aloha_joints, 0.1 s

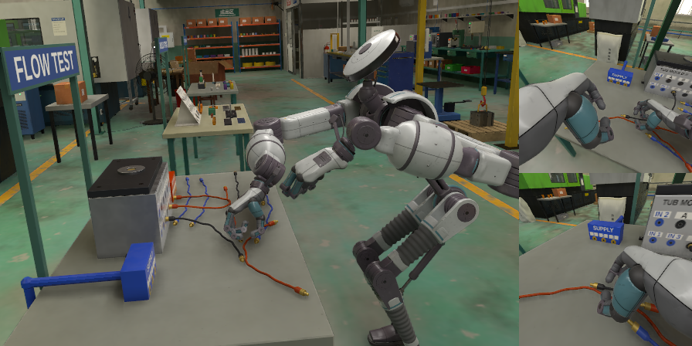R joints 118 -9 -94 80 -135 55 -74, 698 488 50, -8 54 -84, 99 14 0, 10, tips 24 37 133, 26 79 135, 9 54 93. L joints 148 112 -95 118 -93 60 -126, 558 598 226, 31 -47 -83, -83 -56 1, 9, tips 24 -37 133, 26 -80 135, 9 -54 92. Torso joints 312. Base. Camera 756 1872 667, -7 -96 -28, -99 9 -5
[2.579, 1.946, -1.658, 2.068, -1.627, 1.055, -2.200, 0.08, 0.024, -0.037, 0.133, 0.026, -0.080, 0.135, 0.009, -0.054, 0.092, 2.055, -0.151, -1.634, 1.388, -2.363, 0.965, -1.299, 0.08, 0.024, 0.037, 0.133, 0.026, 0.079, 0.135, 0.009, 0.054, 0.093, 0.312, 0.000, 0.000, 0.000]

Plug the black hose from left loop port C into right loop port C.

[2.579, 1.947, -1.659, 2.068, -1.627, 1.054, -2.200, 0.08, 0.024, -0.037, 0.133, 0.026, -0.080, 0.135, 0.009, -0.054, 0.093, 2.046, -0.154, -1.640, 1.371, -2.377, 0.951, -1.298, 0.08, 0.024, 0.036, 0.133, 0.026, 0.079, 0.135, 0.009, 0.054, 0.093, 0.312, 0.000, 0.000, 0.000]
